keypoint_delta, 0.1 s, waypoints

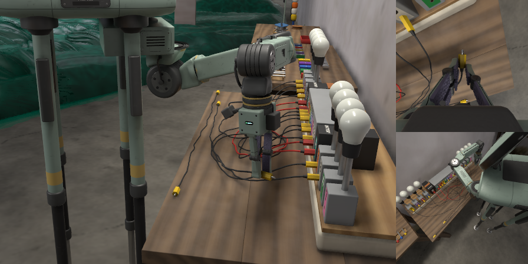R 148 455 931, 9 99 -5, -54 0 -84, 14. Base. Camera 588, 1 37 93, 100 -2 0

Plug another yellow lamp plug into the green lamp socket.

R538507492493499494516499513 B500500500
